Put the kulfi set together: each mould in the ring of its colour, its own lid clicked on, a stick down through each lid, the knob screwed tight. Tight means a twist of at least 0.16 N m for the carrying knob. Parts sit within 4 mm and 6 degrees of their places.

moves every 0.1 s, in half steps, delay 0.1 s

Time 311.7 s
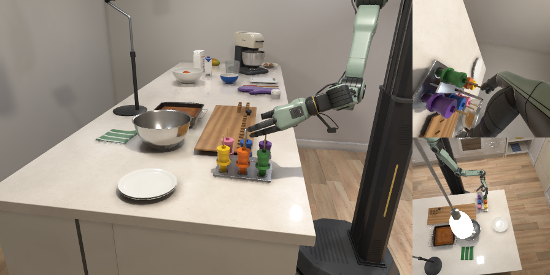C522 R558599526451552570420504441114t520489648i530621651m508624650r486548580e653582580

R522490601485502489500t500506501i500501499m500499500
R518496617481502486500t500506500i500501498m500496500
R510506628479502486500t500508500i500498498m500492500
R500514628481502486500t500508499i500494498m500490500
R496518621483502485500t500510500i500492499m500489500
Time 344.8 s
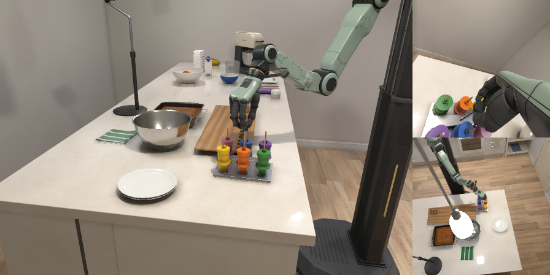C522 R538597523501600499421500438024t519534648i531577650m508576649r486550569e626575586

R500498498502574502500r500501498
R500498496502576500500
R500500496502574500500
R500500496502574502500
R498498496502578500500
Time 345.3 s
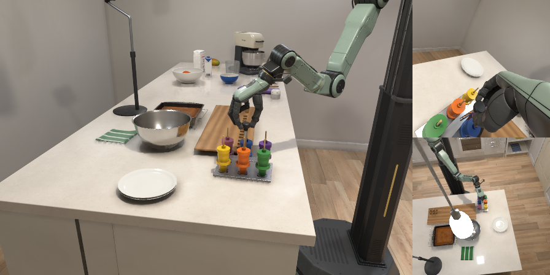C522 R538597523500600499401500512024t519533648i531577650m508576649r486551567e630573578

R498498496502580500500
R498500496502580500500t504510498
R498498496502580500500
R498498498502576500500
R496498498502550500500
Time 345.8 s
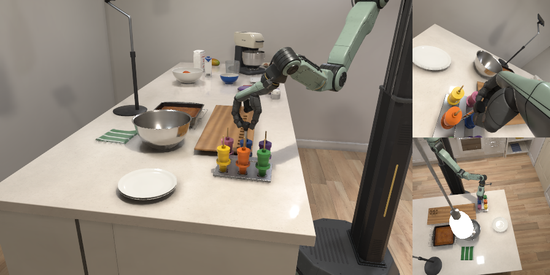C522 R539597523499600499430500572024t518533648i531577650m508576649r486551567e622561564

hold
hold
R498498498502500498500t506511498i499495499
hold
R496498498
